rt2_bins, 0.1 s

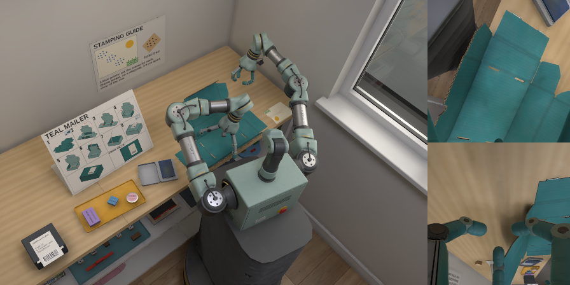R 630 -250 984, -2 35 -94, -90 41 17, 40, tips 0 -28 133, 25 14 133, -24 14 133. L 353 4 947, 2 33 -94, 35 88 32, 142, tips 0 108 127, 93 -54 130, -95 -55 129. Base. Camera -522 665 2360, 49 -36 -79, -46 -88 11

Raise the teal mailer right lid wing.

0 132 140 117 128 128 128 183 128 128 128 128 128 128 128 128 128 128 128 110 128 128 128 0 128 128 128 128 128 128 128 128 128 128 128 128
